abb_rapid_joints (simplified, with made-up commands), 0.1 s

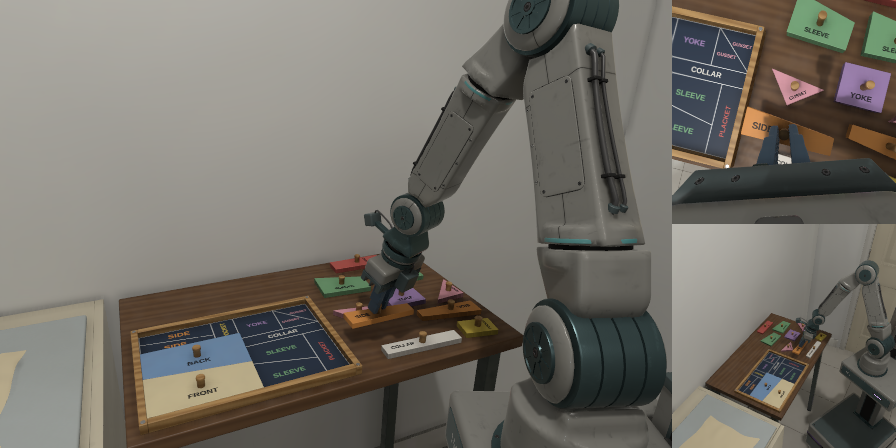R joints 85 21 23 135 -22 7 3, 256 -370 73, 22 -26 -94, -74 -68 1, 13. Torso joints 507. Base. Camera 340 449 554, 0 -93 -36, -100 -1 2
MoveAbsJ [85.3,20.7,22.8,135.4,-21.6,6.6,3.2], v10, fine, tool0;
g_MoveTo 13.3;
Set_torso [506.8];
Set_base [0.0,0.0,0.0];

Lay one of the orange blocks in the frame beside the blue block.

MoveAbsJ [77.9,20.1,22.8,131.8,-25.6,10.8,14.0], v300, fine, tool0;
g_MoveTo 0.0;
